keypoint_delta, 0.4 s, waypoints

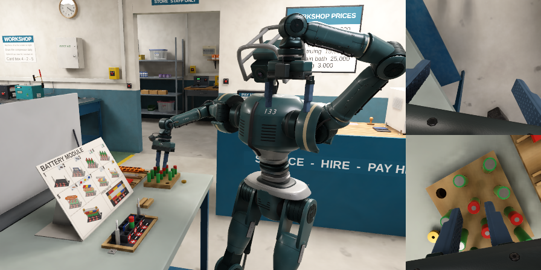R -209 511 1469, -12 97 -23, -89 0 46, 31. L 235 116 845, 0 100 0, 68 0 -73, 110. Base. Camera 610, 0 23 97, 100 -1 0

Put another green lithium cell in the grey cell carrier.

R486502471525508551525508551 B500500500
